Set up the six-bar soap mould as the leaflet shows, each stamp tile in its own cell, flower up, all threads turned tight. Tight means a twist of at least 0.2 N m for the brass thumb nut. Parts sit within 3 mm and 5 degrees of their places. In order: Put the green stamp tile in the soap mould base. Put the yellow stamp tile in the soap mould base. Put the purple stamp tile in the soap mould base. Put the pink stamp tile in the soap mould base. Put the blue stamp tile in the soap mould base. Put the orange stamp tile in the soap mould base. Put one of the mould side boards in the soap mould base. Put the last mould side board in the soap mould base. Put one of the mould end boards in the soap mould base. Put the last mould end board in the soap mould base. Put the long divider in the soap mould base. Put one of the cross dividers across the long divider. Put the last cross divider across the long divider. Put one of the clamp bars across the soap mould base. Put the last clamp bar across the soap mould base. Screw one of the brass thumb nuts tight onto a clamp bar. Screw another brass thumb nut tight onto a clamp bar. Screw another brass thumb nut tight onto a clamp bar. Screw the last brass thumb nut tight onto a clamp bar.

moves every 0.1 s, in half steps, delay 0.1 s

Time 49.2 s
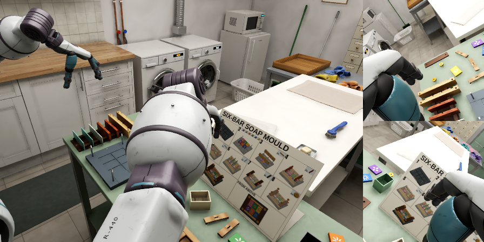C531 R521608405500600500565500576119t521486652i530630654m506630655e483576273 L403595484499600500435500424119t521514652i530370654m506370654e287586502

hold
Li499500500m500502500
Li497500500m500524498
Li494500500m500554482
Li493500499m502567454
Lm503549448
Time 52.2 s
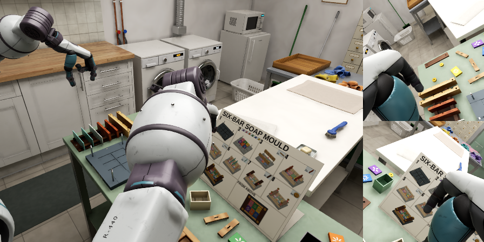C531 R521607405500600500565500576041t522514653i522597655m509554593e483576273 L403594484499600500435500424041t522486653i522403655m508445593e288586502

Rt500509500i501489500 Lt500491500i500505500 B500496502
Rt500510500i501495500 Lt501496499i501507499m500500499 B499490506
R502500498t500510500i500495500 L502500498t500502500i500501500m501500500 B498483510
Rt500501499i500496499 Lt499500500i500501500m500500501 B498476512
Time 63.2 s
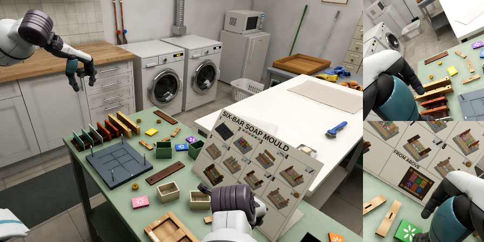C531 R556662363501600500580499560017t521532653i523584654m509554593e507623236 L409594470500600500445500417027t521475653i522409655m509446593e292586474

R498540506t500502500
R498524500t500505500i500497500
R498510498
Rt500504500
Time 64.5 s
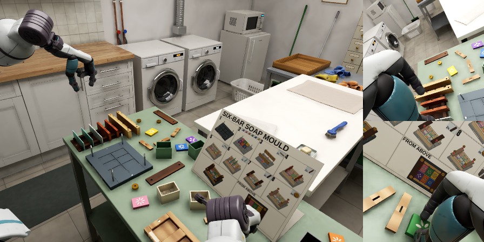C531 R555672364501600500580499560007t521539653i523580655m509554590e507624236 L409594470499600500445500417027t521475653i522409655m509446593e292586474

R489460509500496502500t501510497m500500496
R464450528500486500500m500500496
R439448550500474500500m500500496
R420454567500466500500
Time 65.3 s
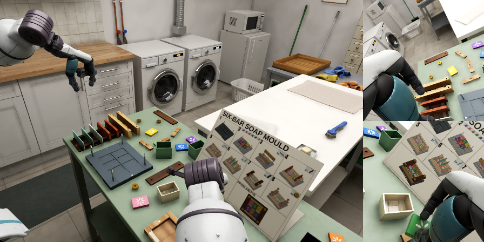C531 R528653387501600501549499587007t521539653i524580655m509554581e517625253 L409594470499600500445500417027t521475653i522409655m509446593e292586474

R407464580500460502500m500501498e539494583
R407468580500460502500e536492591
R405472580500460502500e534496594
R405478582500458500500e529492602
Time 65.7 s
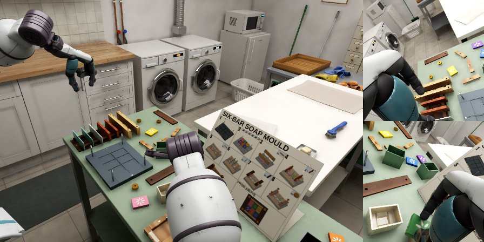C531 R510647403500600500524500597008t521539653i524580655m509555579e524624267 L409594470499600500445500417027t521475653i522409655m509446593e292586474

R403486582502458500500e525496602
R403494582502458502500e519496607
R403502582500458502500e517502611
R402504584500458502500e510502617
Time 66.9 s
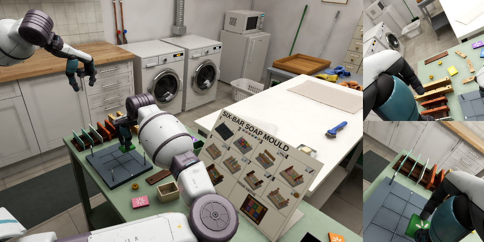C531 R448653455500600500437500578008t521539653i524580655m509555579e525626343 L408594471499600500445500417027t521475653i522409655m509446593e292586474

R489544509
R500526498502500502500
hold
hold
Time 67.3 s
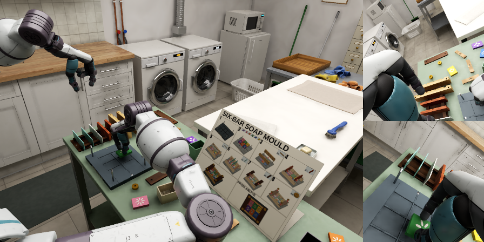C531 R445661458499600501434499575008t521539653i524580655m509555579e523631348 L409594470499600500445500417027t521475653i522409655m509446593e292586474

hold
R502514502500502500500
R502526502500504500500
R502530502
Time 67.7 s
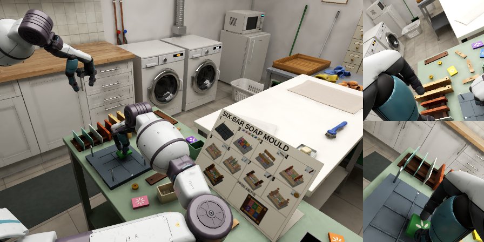C531 R445664458499600501435499576008t521539653i524580655m509555579e524633347 L409594470500600500445500417027t521475653i522409655m509446593e292586474

R502526500
R500520500
R500512500
R498506500
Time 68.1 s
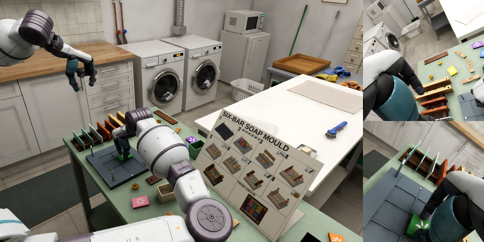C531 R446668458499600501436499577008t521539653i524580655m509555579e524635347 L409594470499600500445500417027t521475653i522409655m509446593e292586474

hold
R500500500
hold
Rm500501500
Rt501506498i501493498m500500503
R500498500t500499500i499499500m500499508 L502502502
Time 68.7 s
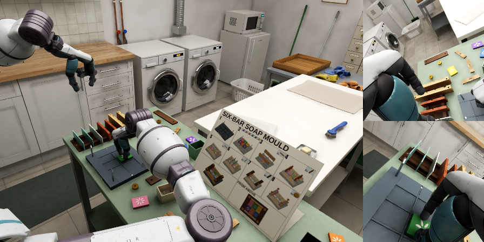C531 R446668458499600501436499577008t521539653i524580655m509555579e524636347 L409594470499600500445500417027t521475653i522409655m509446593e292586474

Rt500495500i499503500m499500510 L511512511
Rt500494500m499501509 L523528522
Rm500500507 L540546535
R502498502500502500500 L553560546
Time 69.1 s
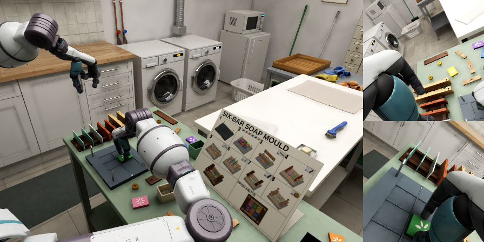C531 R446668458499600501436499577014t521534653i523582655m508555590e524636347 L412598474499600500445500417027t521475653i522409655m509446593e293588475

R508486505 L563572554500502500500e535526516
R520472507500504500500 L568578559
R543462517500510500500e505474492 L568578559
R568456528500514500500i500501500 L568578561
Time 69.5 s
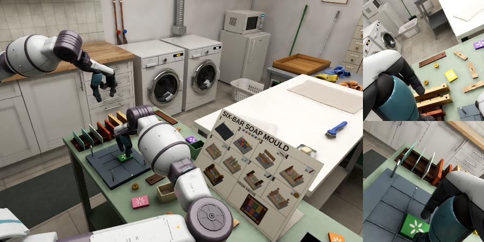C531 R451663460500600501439499579015t521533653i523583655m509554593e524632346 L428616487499600499444498417027t521475653i522409655m509446593e304595480

R586450536500516500500 L570580563e543534515
R596452540500520500500 L570580561502502498500e549534513
R599458542500522500500 L570578561e549538513
R603468543500522498500 L568580561e549540511
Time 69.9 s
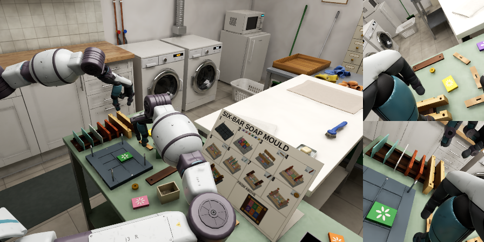C531 R471653468499600500451499587016t521533653i523584655m509554593e524627345 L443633500498600499443498418027t521475653i522409655m509446593e315603483

R605480545500522498500 L568580561e554534507
R607498545500522498500 L568580559502502498500e556536506
R607504545502522498500 L565568556e554532503
R603520543500522498500 L555566548e550536503
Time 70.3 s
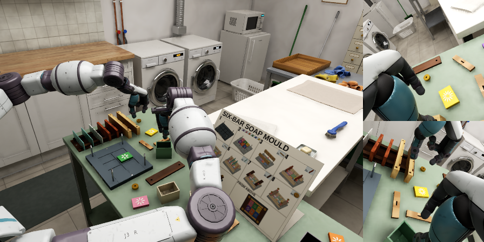C531 R492650477499600500464500593016t521533653i523584655m509554593e524624347 L456647512498600499442498418027t521475653i522409655m509446593e325608484

R596526540500520498500 L544552537e538526500
R586522538502518498500 L530532526e524516500
R562518526502514498500 L513512513
R539516515500510498500
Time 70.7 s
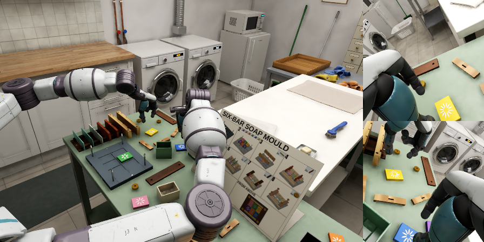C531 R512655485499600500477500597016t521533653i523584655m509554593e522626351 L464657519499600499442499418027t521475653i522409655m509446593e334614484

R519504509 L500494500
hold
hold
hold
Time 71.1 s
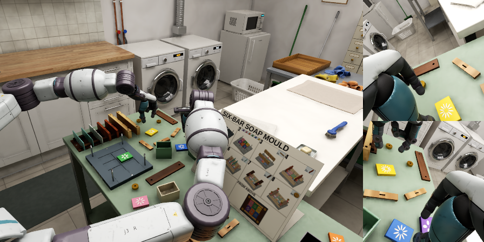C531 R515656486499600500480500598016t521533653i523584655m509554593e522627352 L464657519499600500442500418027t521475653i522409655m509446593e334615484

L506516496
L515534491
L523554485
L525562486e516524499
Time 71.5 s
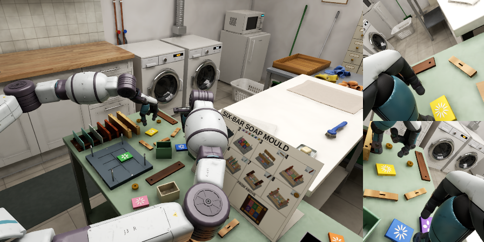C531 R515656486500600500480500598016t521533653i523584655m509554593e522627352 L466662518499600500442500418027t521475653i522409655m509446593e336616484

L517558489500502500500e510524501
L506542494t500497500i500501500e502518500
L500524498t500494500i500504500
L500506500
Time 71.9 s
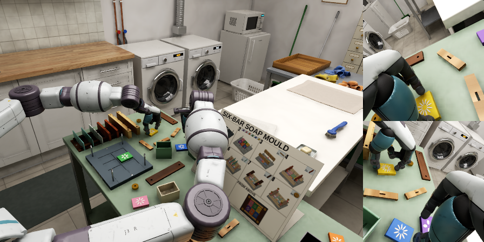C531 R515656486500600500480500598016t521533653i523584655m509554593e522626352 L469673516500600500442500419025t521473653i522410655m509446593e338622484

Lt500495500i500504500
Lt500495500i500505500
Li500505500
L500506500500500500500t500495500i500505500
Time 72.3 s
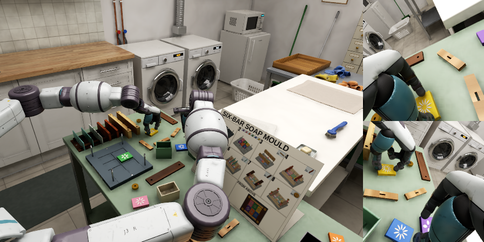C531 R515656486500600500480500598016t521533653i523584655m509554593e522627352 L469673516500600500442500419019t521469653i522412655m509446593e338622484

L500506500t500499500i501506500
Lt501496499i501504499m500500499
Lt501492498i501508498m500500497
Lt501489497i502511497m500501496
L500502500m500500496
L498486496m500500496
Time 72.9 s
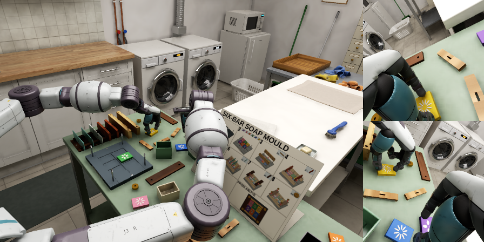C531 R515656486500600500480500598016t521533653i523584655m509554593e522627352 L469673516500600500442500419018t521468653i523413655m509446590e338622484

L497468486m500500496
L489460455500504500500
L481466419500508500500m500500496e474480502
L477478394500510500500e470480502
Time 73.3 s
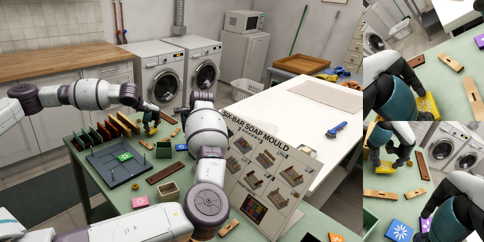C531 R515656486499600500480500598016t521533653i523584655m509554593e522627352 L468668511500600500441500419018t521468653i523413655m509446586e336620485

L475488384500512500500m500500496e476486500
L474494378498512502500e480492501
L472494378498512502500m500499497e484492501
L472496378498512502500e492490499
